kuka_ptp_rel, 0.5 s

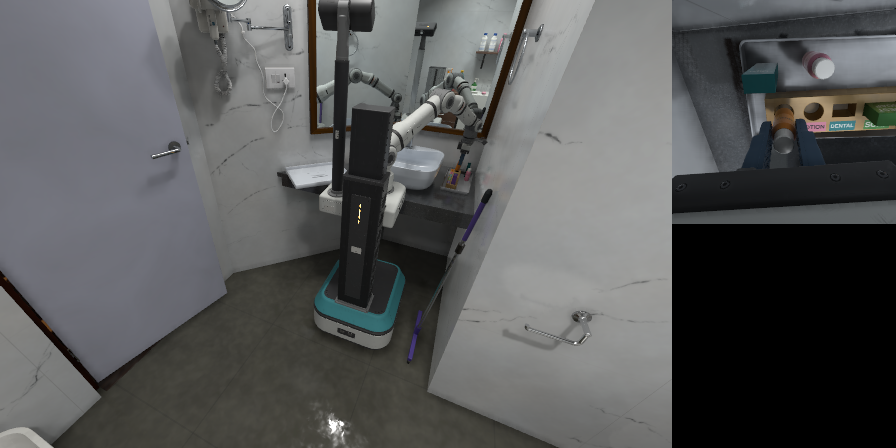R joints 33 55 64 3 62 57, 639 -365 820, 0 5 -100, -100 2 0, 25. Torso joints 427. Base. Camera -1141 -257 1434, 77 30 -56, 38 -93 3

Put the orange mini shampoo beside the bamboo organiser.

PTP_REL {A1 0.18, A2 0.91, A3 -0.30, A4 0.47, A5 -0.24, A6 -0.42}
GRIP(18.9)
